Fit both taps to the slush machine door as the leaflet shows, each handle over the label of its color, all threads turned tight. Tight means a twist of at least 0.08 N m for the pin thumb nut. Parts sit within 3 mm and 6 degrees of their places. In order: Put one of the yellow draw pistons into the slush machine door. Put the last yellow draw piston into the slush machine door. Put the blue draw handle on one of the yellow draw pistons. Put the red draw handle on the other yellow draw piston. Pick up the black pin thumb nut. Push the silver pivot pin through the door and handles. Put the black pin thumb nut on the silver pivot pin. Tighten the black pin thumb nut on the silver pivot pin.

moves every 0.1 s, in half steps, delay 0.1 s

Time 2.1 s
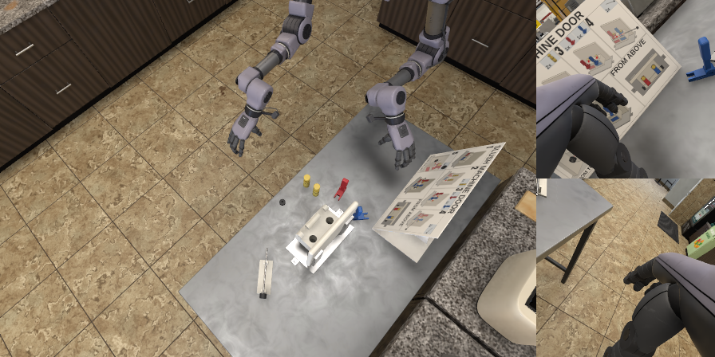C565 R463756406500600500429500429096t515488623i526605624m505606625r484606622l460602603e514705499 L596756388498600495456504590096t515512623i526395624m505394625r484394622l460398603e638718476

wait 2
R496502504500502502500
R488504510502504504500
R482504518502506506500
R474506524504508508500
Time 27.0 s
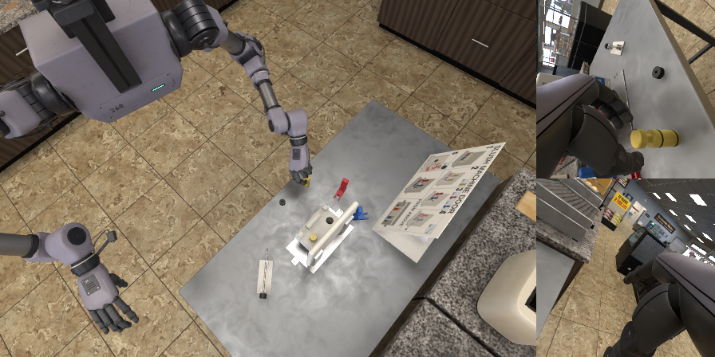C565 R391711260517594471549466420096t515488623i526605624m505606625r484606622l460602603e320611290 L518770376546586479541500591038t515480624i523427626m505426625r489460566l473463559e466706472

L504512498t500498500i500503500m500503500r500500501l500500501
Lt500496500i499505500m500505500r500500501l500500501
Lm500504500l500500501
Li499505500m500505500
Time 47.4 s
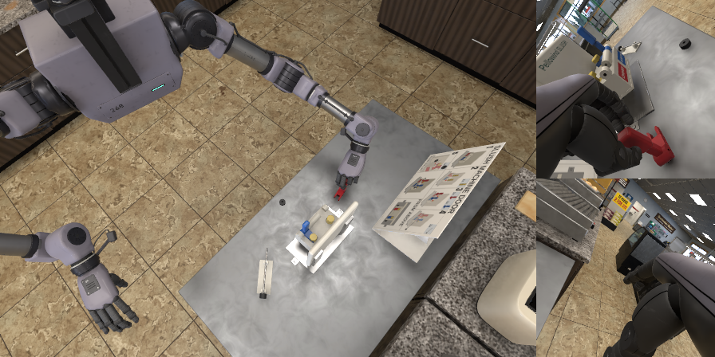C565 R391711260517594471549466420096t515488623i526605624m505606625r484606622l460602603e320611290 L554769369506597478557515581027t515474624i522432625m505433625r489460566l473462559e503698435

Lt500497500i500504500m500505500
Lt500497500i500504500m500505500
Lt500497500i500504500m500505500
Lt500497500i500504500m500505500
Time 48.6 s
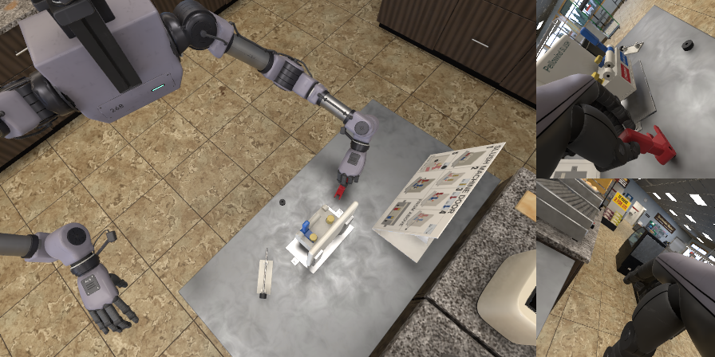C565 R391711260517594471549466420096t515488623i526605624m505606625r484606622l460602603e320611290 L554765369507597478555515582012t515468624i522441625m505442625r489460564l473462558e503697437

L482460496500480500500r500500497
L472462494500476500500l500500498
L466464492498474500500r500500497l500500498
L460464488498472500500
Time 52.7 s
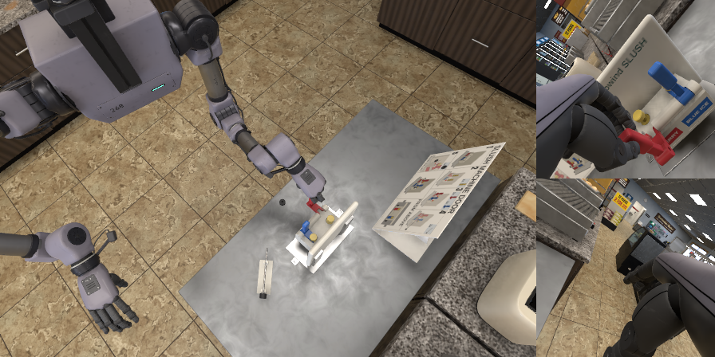C565 R391711260517594471549466420096t515488623i526605624m505606625r484606622l460602603e320611290 L520741343523597503439512579011t515468624i521441625m505443625r488457556l472460551e445722418

L514498484502498500500
L520498480500496500500
L518500482
L518500482500498500500
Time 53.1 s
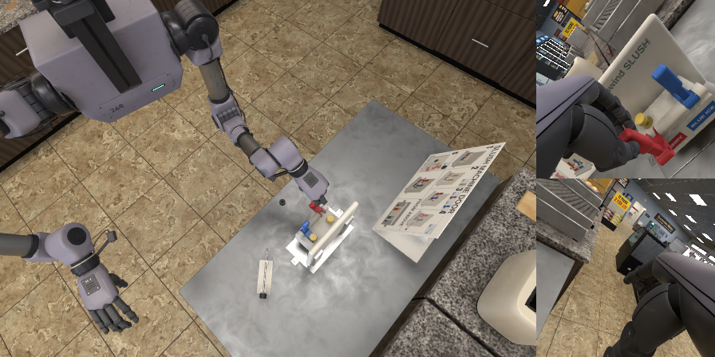C565 R391711260517594471549466420096t515488623i526605624m505606625r484606622l460602603e320611290 L523741340522597504438511578011t515468624i521441625m505443625r488457556l472460551e448722415

L518500482
L516500484
L516500484
L514500486
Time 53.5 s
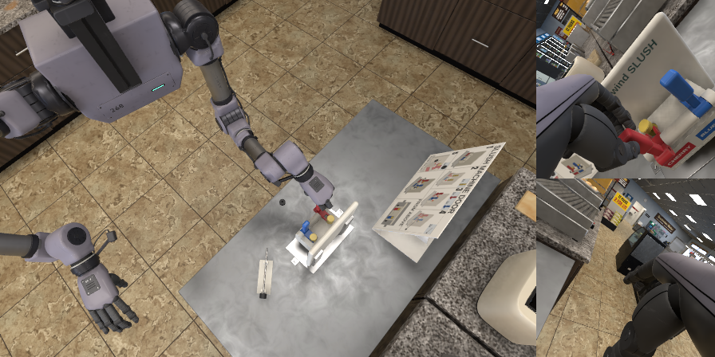C565 R391711260517594471549466420096t515488623i526605624m505606625r484606622l460602603e320611290 L527741336522597504437511577011t515468624i521441625m505443625r488457556l472460551e451721411

L512500488
L506502494
hold
hold
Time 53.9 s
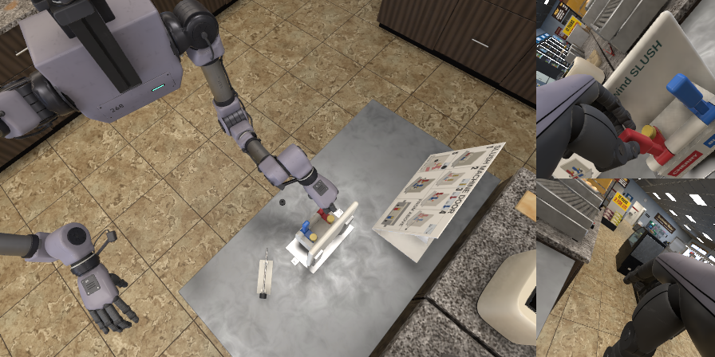C565 R391711260517594471549466420096t515488623i526605624m505606625r484606622l460602603e320611290 L529741334522597504437511577011t515468624i521441625m505443625r488457556l472460551e454720409

Lt501490498i500505499m500507497
Lt500497499i500502499m500502499
Lt500501500i500499500m500499500
hold
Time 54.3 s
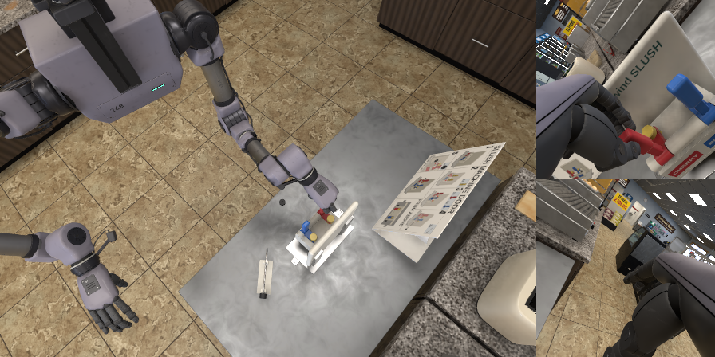C565 R391711260517594471549466420096t515488623i526605624m505606625r484606622l460602603e320611290 L529741334522597504437511577013t515470624i521441625m505443625r488457556l472460551e454720409

Li500498500m500499500
L500496500t500501500m500499500
L500478500t500503500i500497500m500497500
L498456500500502500500t500501500i500499500m500498500
L490446506502514504500t500504500i501495500m500494500r500501502l500501502
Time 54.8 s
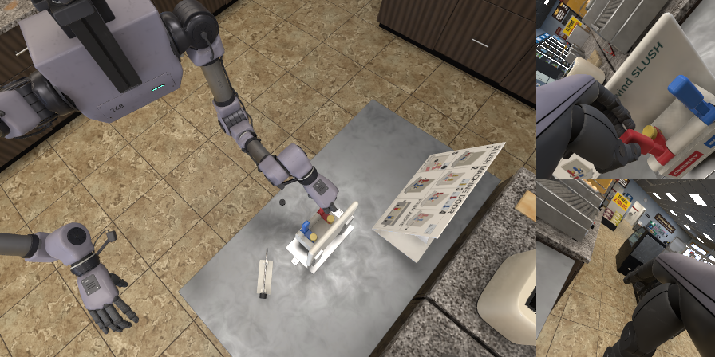C565 R391711260517594471549466420096t515488623i526605624m505606625r484606622l460602603e320611290 L529739334522597504437511577017t515471624i522439625m505440625r488457556l472460551e454720409

L476454516502528508500t500507500i501492500m500490500r500501505l500501504
L456490532504540510500t500509500i501489500m500488500r500501506l501502505
L436528543504548512500t500506500m500492500r500501505l500501505
L426560547504550514500t500502500r500501505l500501505
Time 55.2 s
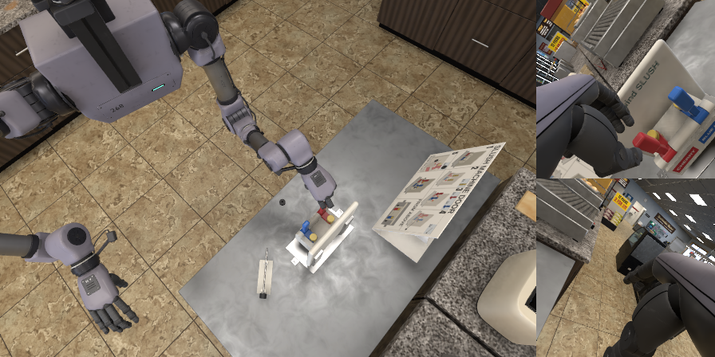C565 R391711260517594471549466420096t515488623i526605624m505606625r484606622l460602603e320611290 L522732338518598501457507590035t515479624i523429625m505429625r488459561l473462555e457721418

L426578547504550514500r500501504
L430588543504546512500
L434594541502544512500
L440596537502542512500r500500501
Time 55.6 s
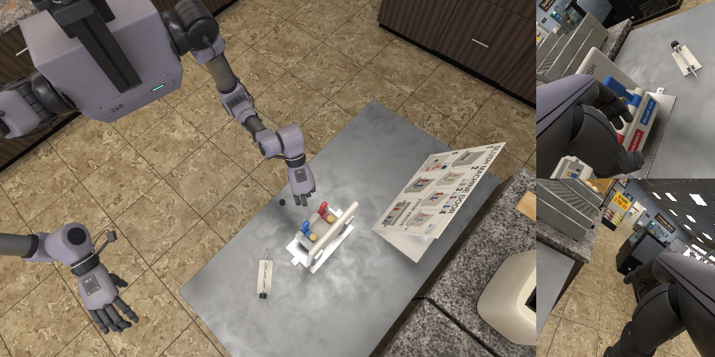C565 R391711260517594471549466420096t515488623i526605624m505606625r484606622l460602603e320611290 L508746347511599500487502599038t515480624i523426625m505427625r489460565l473463559e455722432

L446596536502540512500
L458588528502534510500
L472574520502526508500
L484556510502518506500
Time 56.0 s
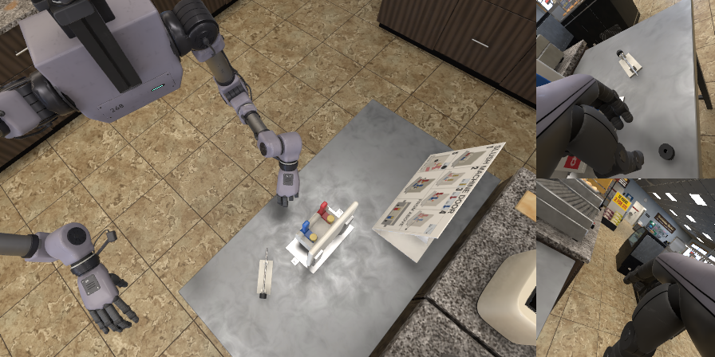C565 R391711260517594471549466420096t515488623i526605624m505606625r484606622l460602603e320611290 L496766354503600500516500599038t515480624i523426625m505427625r489460566l473463559e453721442

L494540504500510504500
L498520502
L500506502
hold
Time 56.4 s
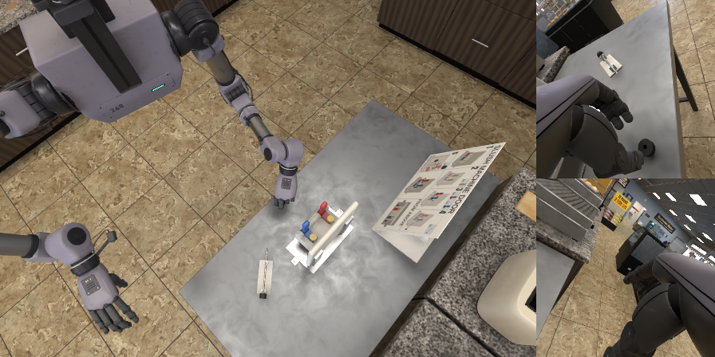C565 R391711260517594471549466420096t515488623i526605624m505606625r484606622l460602603e320611290 L493775356500600500525500597038t515480624i523426625m505427625r489460566l473463559e453721442

hold
L500520500
L500542500
L500546500500502500500
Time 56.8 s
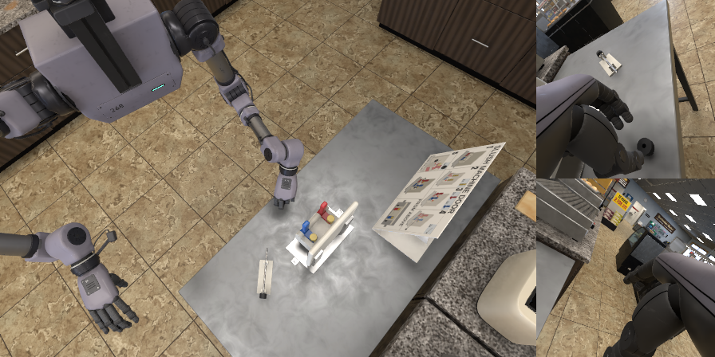C565 R391711260517594471549466420096t515488623i526605624m505606625r484606622l460602603e320611290 L494777356500600500525500597038t515480624i523426625m505427625r489460566l473463559e453721442

L500540500t500499500i500501500m500502500
L500532500i500501500m500501500
L500524500t500494499i500502500m500503499r500500499l500500499
L500512500t500498500i500502500m500503500r500501500l500500501
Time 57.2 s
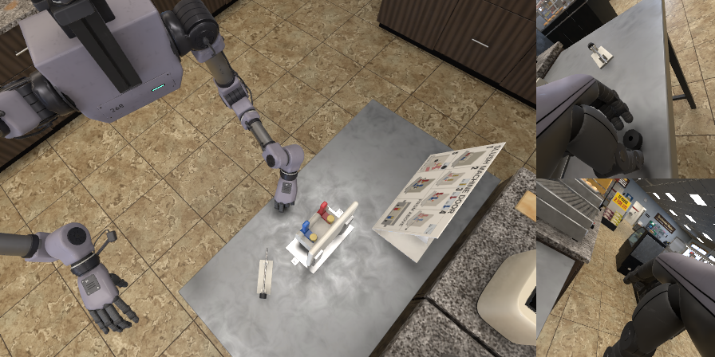C565 R391711260517594471549466420096t515488623i526605624m505606625r484606622l460602603e320611290 L494786356500600500526500597037t515479624i523427625m505428625r489460566l473463559e453721439

Lt500496500i500504500m500505500
Li500504500r500500501l500500501
L502500500500498500500t500497500i500504500m500505500
L502500500500500500500t500497500i500504500m500505500
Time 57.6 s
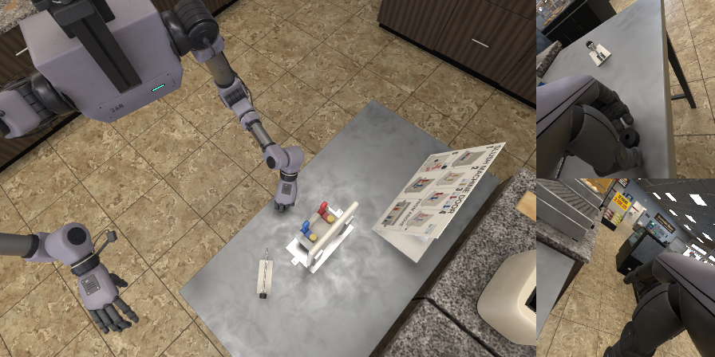C565 R391711260517594471549466420096t515488623i526605624m505606625r484606622l460602603e320611290 L494788356500600500526500597028t515475624i522431625m505433625r489460566l473463560e452721439

Lt500497500i500504500m500505500
L500500500t500497500i500504500m500505500
Lt500496500i500504500m500505500
Lt500501500i500504500m500501500
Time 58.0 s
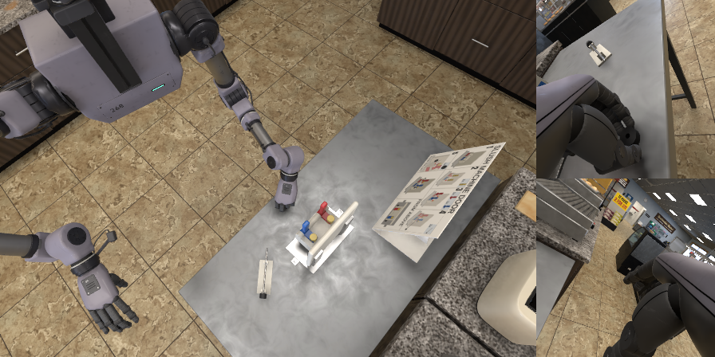C565 R391711260517594471549466420096t515488623i526605624m505606625r484606622l460602603e320611290 L494788356500600500526500597021t515472624i522435625m505438625r489460567l473463560e453721439

Li500505500m500499499
Lt500496499i500501500m500503499r500500499
Lt501489498i500502499m500506498r500500497l500500498
L500498502t501490498i500500499m500505499l500500497
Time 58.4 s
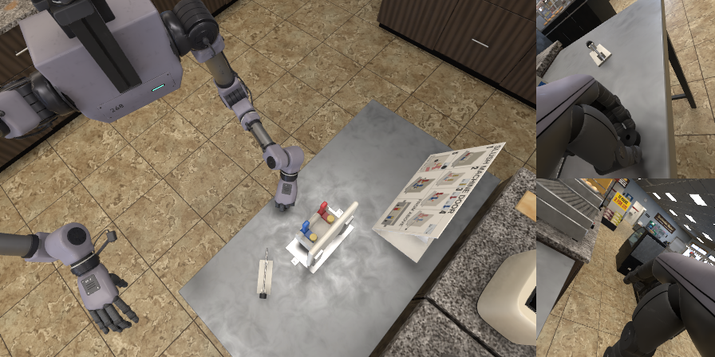C565 R391711260517594471549466420096t515488623i526605624m505606625r484606622l460602603e320611290 L494788356500600500526500597020t515474624i522439626m505439625r489460566l473463560e453721439

L500482500500498504500t501491498i500502499r500500497
L500466498498494512500t500491498i500504499m500505498r500500497l500500497
L500460496496490524500t500490498i500505499r500500497
L498462496496486536500m500506498r500500497l500500498
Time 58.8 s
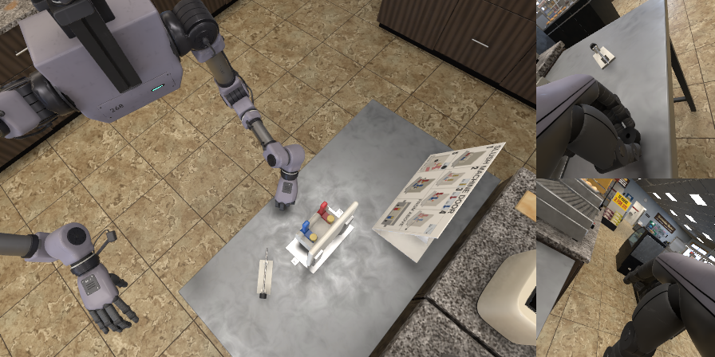C565 R391711260517594471549466420096t515488623i526605624m505606625r484606622l460602603e320611290 L493783356494600499523503597018t516471624i522437625m505440626r489460562l473463556e456720441

L496464490494482548500t500488497i500506498m500507497r500500497l500500498
L492466486492478556500t501487496i499507498m500508497l500500498
L488472486489476560500t501486496r500499497l500499498
L484476484489476562500l500499498
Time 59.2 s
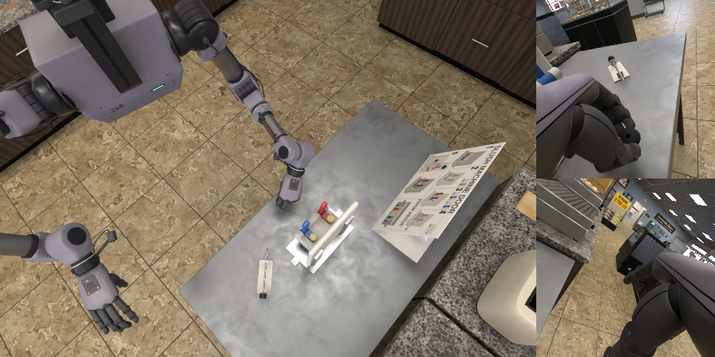C565 R391711260517594471549466420096t515488623i526605624m505606625r484606622l460602603e320611290 L491776354464593493509511599017t515471624i522438625m505440625r489460559l473463554e465718444

L484478484489476560500
L482480482489476560500r500499499l500499498
L478482482491476562500
L476482480491476562500
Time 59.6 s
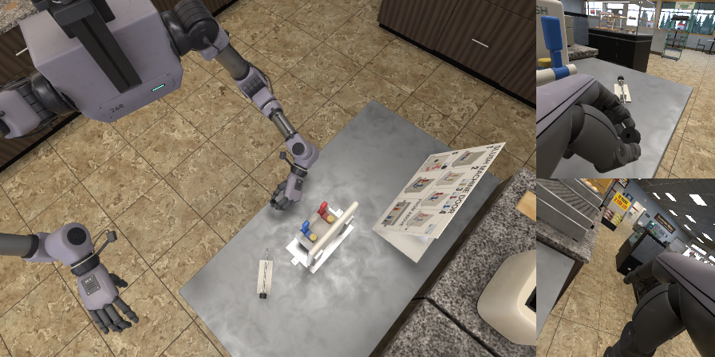C565 R391711260517594471549466420096t515488623i526605624m505606625r484606622l460602603e320611290 L486770349430567477484517597017t515471624i522438625m505440626r488459557l473462552e472716445

L474484480492476558500m500508496r500499499l500499499
L474484480492478552500
L476484482492482546500
L478484484494484540500
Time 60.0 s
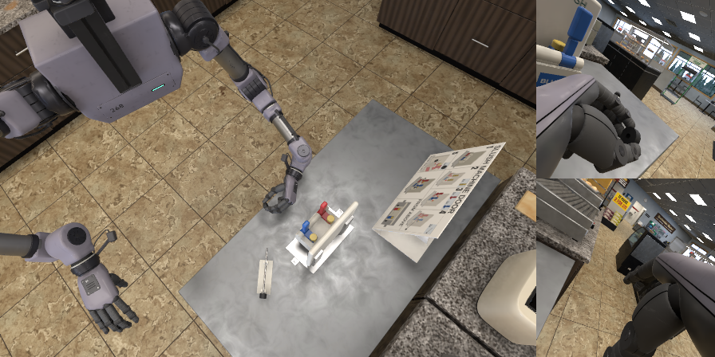C565 R391711260517594471549466420096t515488623i526605624m505606625r484606622l460602603e320611290 L480764344414530460461510592017t515471624i522438625m505440625r488457556l472460551e470717443

L480486486496486532500
L480486488496490526500
L484488490496492520500
L490490492498494514500
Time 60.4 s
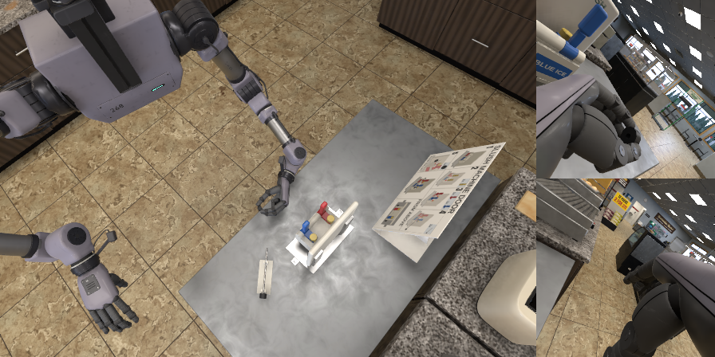C565 R391711260517594471549466420096t515488623i526605624m505606625r484606622l460602603e320611290 L475760341413506450450503587017t515471624i522438625m505440625r488457556l472460550e466718443

hold
hold
hold
B500503501
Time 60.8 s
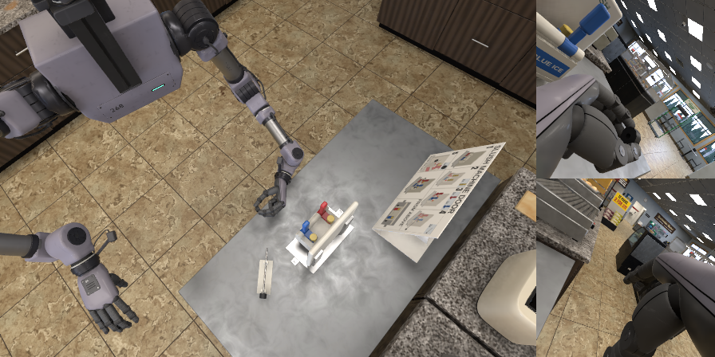C565 R391711260517594471549466420096t515488623i526605624m505606625r484606622l460602603e320611290 L474759340415500448448500585017t515471624i522438625m505440625r488457556l472460550e464718443

B502511505
B504522510
B506533514
B507544518
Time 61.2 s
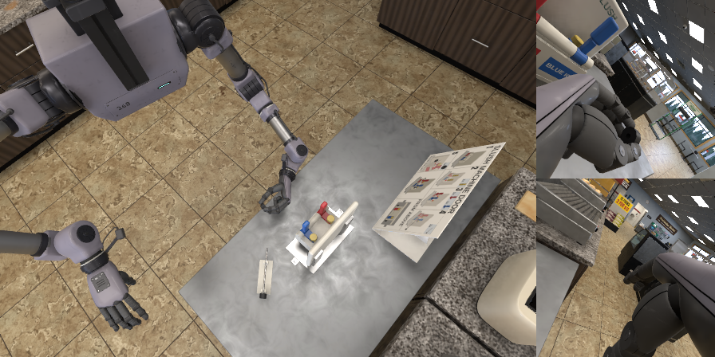C565 R399711262518594471550466421096t515488623i526605624m505606625r484606622l460602603e326611291 L481759343416500446446500584017t515471624i522438625m505440625r488457556l472460550e468718446

L502500502 B508551522
B510558525
B510561527
B510564528
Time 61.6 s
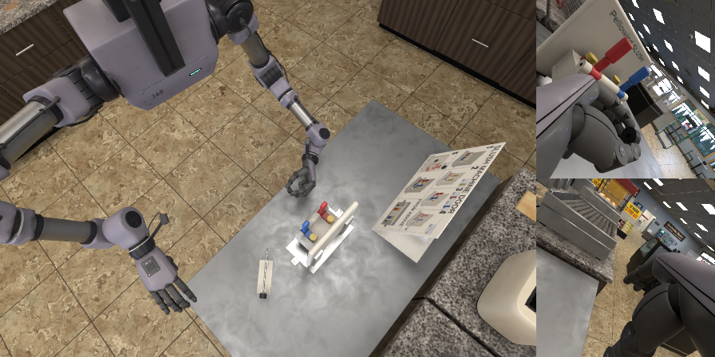C565 R431711272520594473556466424096t515488623i526605624m505606625r484606622l460602603e353611295 L507759359420500440440500580017t515471624i522438625m505440625r488457556l472460550e485718459

B510562527
B510561527
B509556524
B508549521
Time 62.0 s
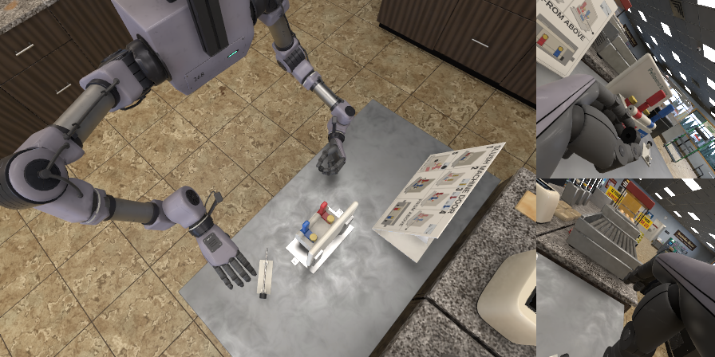C565 R468711287522594474562466429096t515488623i526605624m505606625r484606622l460602603e389611304 L537759380425500434434500575017t515471624i522438625m505440625r488457556l472460550e506718478

B507540518
B506530514
B504520509
B502509504
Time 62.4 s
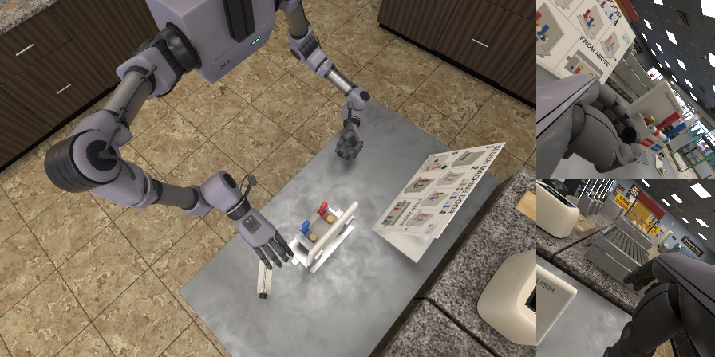C565 R491711298523594476566466433096t515488623i526605624m505606625r484606622l460602603e415610312 L554759395428500430430500572017t515471624i522438625m505440625r488457556l472460550e521718493

hold
hold
hold
hold
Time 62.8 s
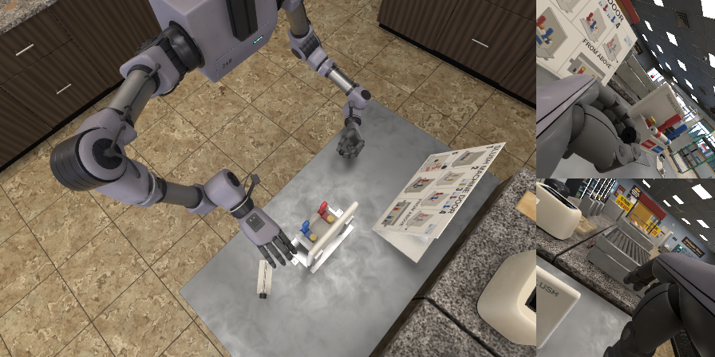C565 R491711298523594475566466433096t515488623i526605624m505606625r484606622l460602603e415611312 L554759395429500430430500571017t515471624i522438625m505440625r488457556l472460550e521718493

hold
hold
R500502500 L500502500
R500514500e500514500 L500514500e500514500
R500526500e500526500 L500526500e500526500
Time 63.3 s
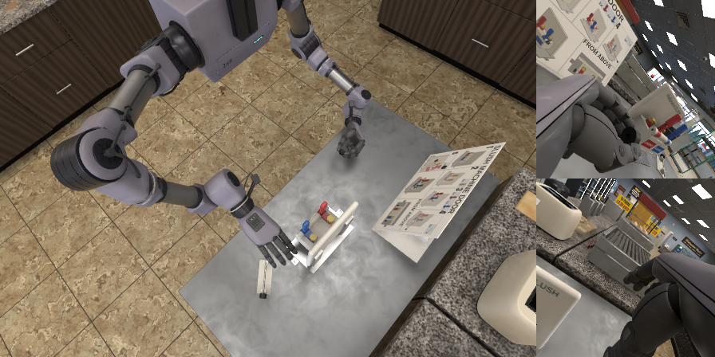C565 R491711298524594476566466433096t515488623i526605624m505606625r484606622l460602603e415611312 L554759395429500430430500571017t515471624i522438625m505440625r488457556l472460550e521718493

R500528500e498530500 L500528500e500530502
R500516500e498518500 L500516500e500518502
hold
hold
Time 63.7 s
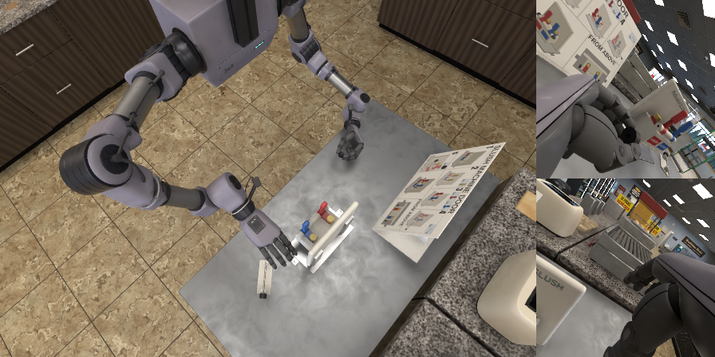C565 R491716298523594476566466433096t515488623i526605624m505606625r484606622l460602603e415616312 L554764395429500430430500571017t515471624i522438625m505440625r488457556l472460550e521724493

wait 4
Rr501489501l501498501
Rr504458494l505476507
Rr505437467l511447495
Rr504448447l512439468
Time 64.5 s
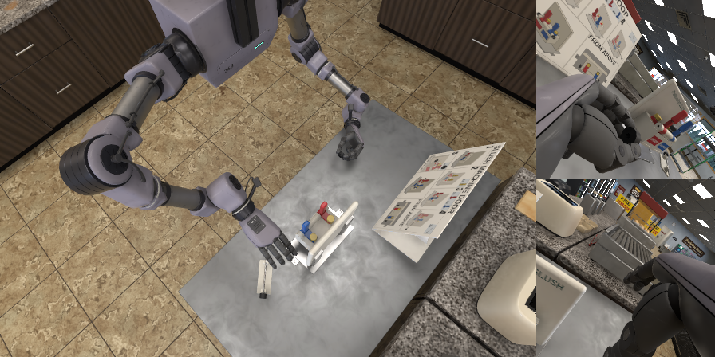C565 R491716298524594476566466433096t515488623i526605624m505606625r485592623l461596606e415616312 L554764395429500430430500571017t515471624i522438625m505440625r488457556l472460550e521724493

Rr501475456l508459454
Rr500495477l502488464
Rr500499493l499501483
Rr500500495l500501493
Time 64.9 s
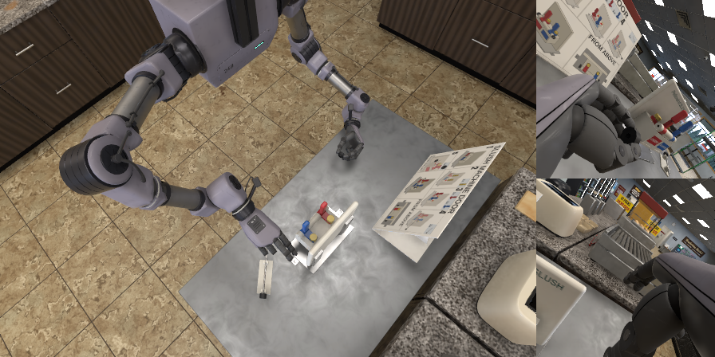C565 R491716298524594476566466433096t515488623i526605624m505606625r489540571l473536567e415616312 L554764395429500430430500571017t515471624i522438625m505440625r488457556l472460550e521724493

Rr500501496l500500496
R498496494498500502500
R494490484494502502500
R490484474490504504500
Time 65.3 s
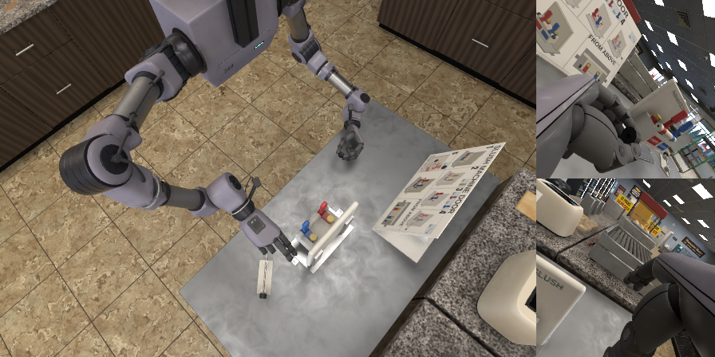C565 R491715297523594474566466433096t515488623i526605624m505606625r489540566l473538560e414616312 L554764395429500430430500571017t515471624i522438625m505440625r488457556l472460550e521723493

R486478464488504508500
R480472456486506510500
R474468448482508510500
R468464444482508514500
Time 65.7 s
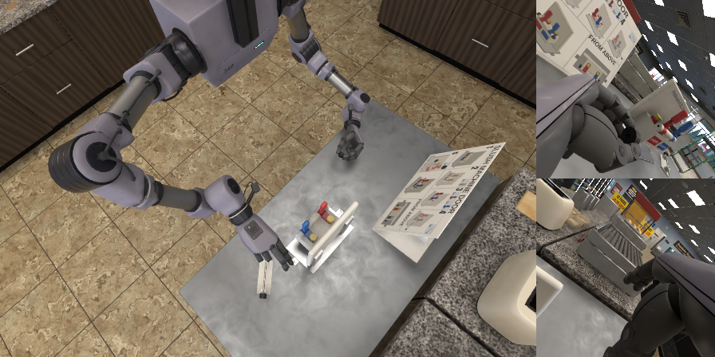C565 R488711290517592466565464434096t515488623i526605624m505606625r489540566l473538560e409615313 L554764395429500430430500571017t515471624i522438625m505440625r488457556l472460550e521723493

R461460440482510516500
R453456438482512518500
R447456438484512522500
R442458442486510524500
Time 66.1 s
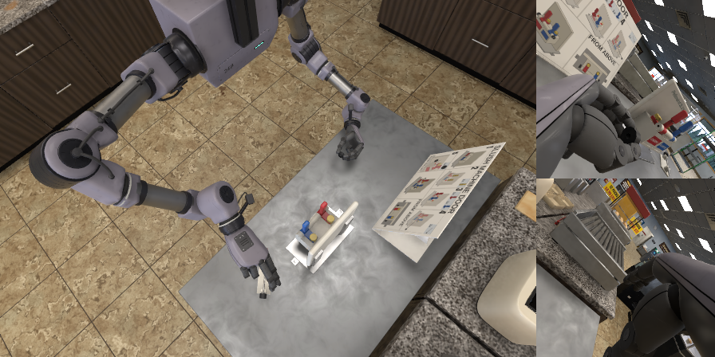C565 R478702276504588453565462434096t515488623i526605624m505606625r489540566l473538560e398616316 L554764395429500430430500571017t515471624i522438625m505440625r488457556l472460550e521723493

R438460445488510526500
R434466451492510528500
R434472459498506528500
R436478467502502528500
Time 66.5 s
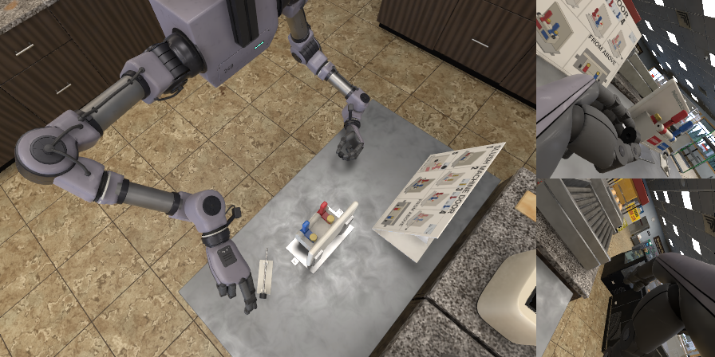C565 R464693264483583447567470432096t515488623i526605624m505606625r489540566l473538560e385620320 L554764395429500430430500571017t515471624i522438625m505440625r488457556l472460550e521723493

R440484477506498528500
R450490486510494526500
R458498492514488524500
R468504498516484522500
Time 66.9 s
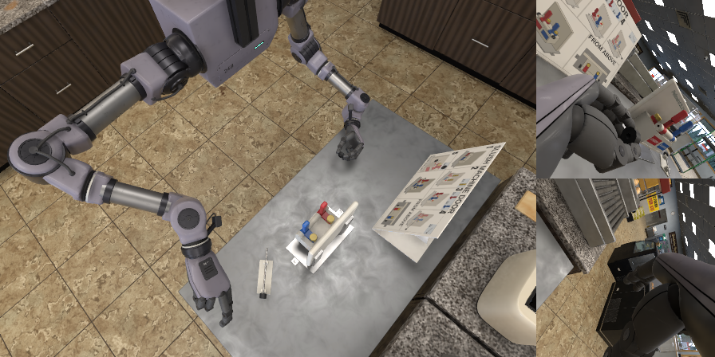C565 R451690259468581451572487432096t515488623i526605624m505606625r489540566l473538560e373630325 L554764395429500430430500571017t515471624i522438625m505440625r488457556l472460550e521723493

R474514502518480516500
R478532502524478508500
R486556504534478500500
R500572510538478490500e504594512
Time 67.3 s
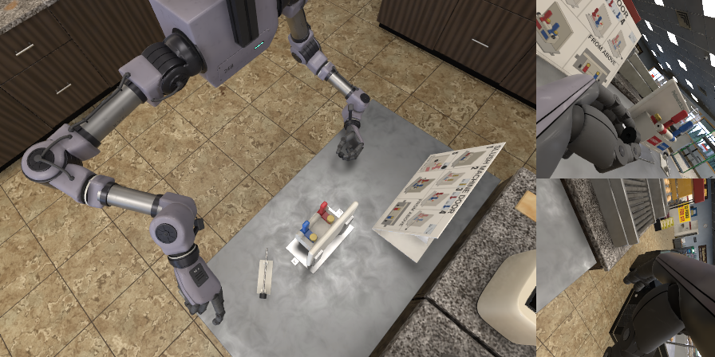C565 R445693259465584458581505442096t515488623i526605624m505606625r489540566l473538560e368647329 L554764395429500430430500571017t515471624i522438625m505440625r488457556l472460550e521724493

R518574516538476482500
R542572526536472474500
R556560530530470472500
R566546533524468470500
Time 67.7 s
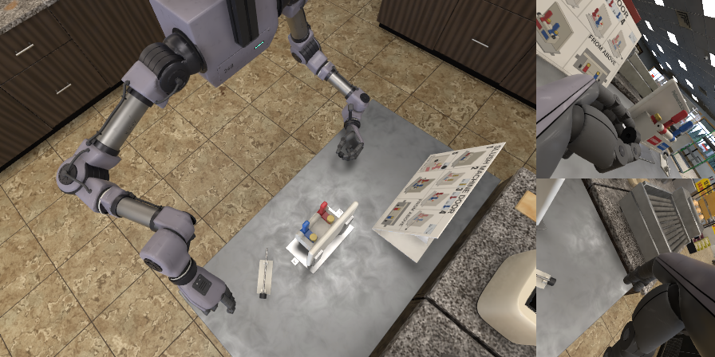C565 R449710264482596479592508461096t515488623i526605624m505606625r489540566l473538560e371669332 L554764395429500430430500571017t515471624i522438625m505440625r488457556l472460550e521724493

R572534535520470468500
R572522533514472470500
R566514531510474472500
R560508529508478474500
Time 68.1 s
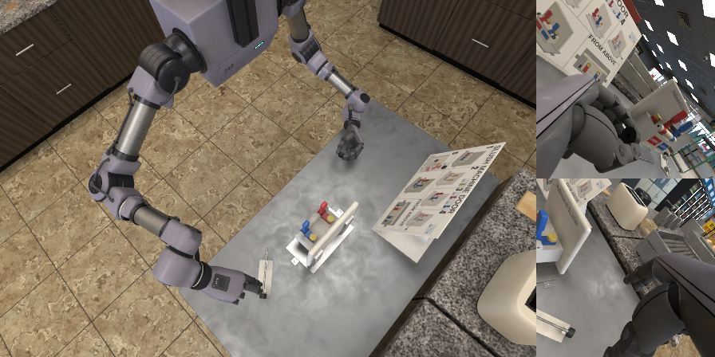C565 R466718272508599493598491484096t515488623i526605624m505606625r489540566l473538560e381685333 L554764395429500430430500571017t515471624i522438625m505440625r488457556l472460550e521724493

R552502522506482478500
R538498516504488482500
R526498510502492488500
R512500506502496494500
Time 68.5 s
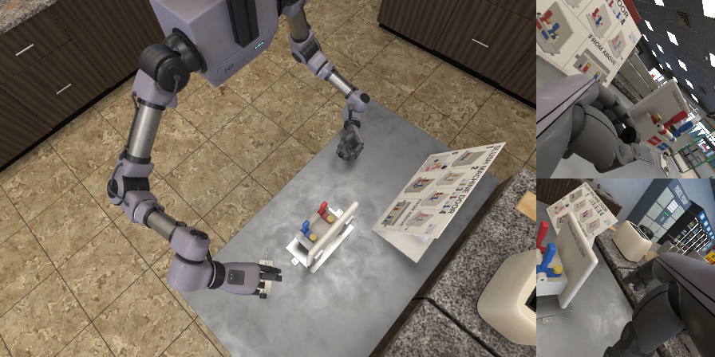C565 R478719277525597500597475497096t515488623i526605624m505606625r489540566l473538560e388691334 L554764395429500430430500571017t515471624i522438625m505440625r488457556l472460550e521724493

hold
hold
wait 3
R498500498
hold
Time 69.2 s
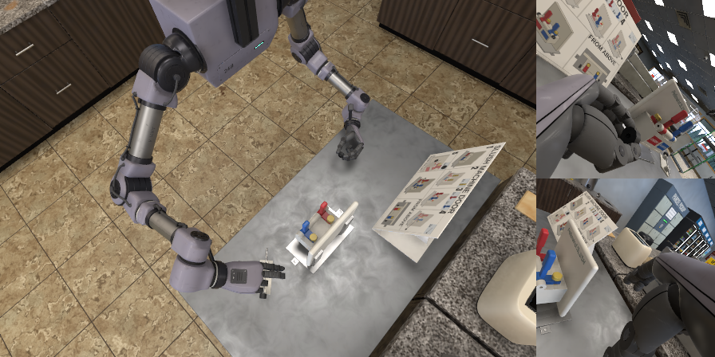C565 R479719278528596502596472498096t515488623i526605624m505606625r489540566l473538560e389692334 L554764395429500430430500571017t515471624i522438625m505440625r488457556l472460550e521724493

hold
hold
R498522502t500503501i500497501m500497500
R494550504t500506501i499494501m500493500
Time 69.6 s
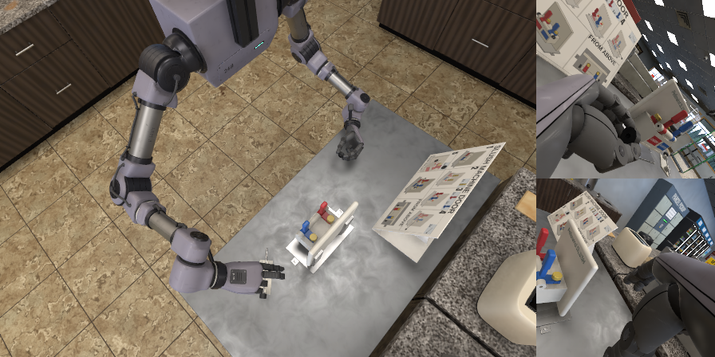C565 R479719278528596502596472498096t515488623i526605624m505606625r489540566l473538560e389692334 L554764395429500430430500571017t515471624i522438625m505440625r488457556l472460550e521723493

R488580508t500509501i499491501m500490500
R484598508t500511501i499490500m500489500
R482608508t500511500i499490500m500489500
R482614510t500511500i499490500m500489500
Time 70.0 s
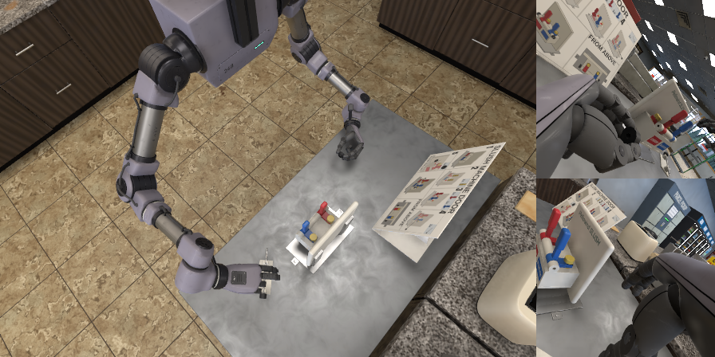C565 R476738279528596502596472498081t515499625i525594626m505595625r489540566l473538560e389698339 L554764395429500430430500571017t515471624i522438625m505440625r488457556l472460550e521724493

R486608508t500511500i499489500m500489500
R488608508t500511500i499489500m500489500
R494590506498500502500t500511500i499489500m500489500
R498576504t500510500i499490500m500489500
